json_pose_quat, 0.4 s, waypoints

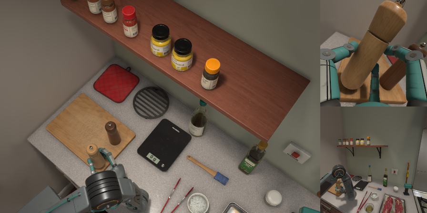R 417 82 1036, 4 100 9, 100 -4 0, 50, tips 0 -41 147, 23 17 145, -24 18 145. Camera 291 -429 2341, 32 33 -89, 71 -70 -1
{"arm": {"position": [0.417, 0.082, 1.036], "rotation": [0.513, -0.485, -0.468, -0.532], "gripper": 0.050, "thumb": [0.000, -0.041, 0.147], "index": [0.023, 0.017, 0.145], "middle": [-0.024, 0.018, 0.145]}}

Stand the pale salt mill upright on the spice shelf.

{"arm": {"position": [0.417, 0.083, 1.084], "rotation": [0.513, -0.485, -0.471, -0.529], "gripper": 0.035, "thumb": [0.000, -0.023, 0.143], "index": [0.022, 0.006, 0.143], "middle": [-0.020, 0.005, 0.142]}}
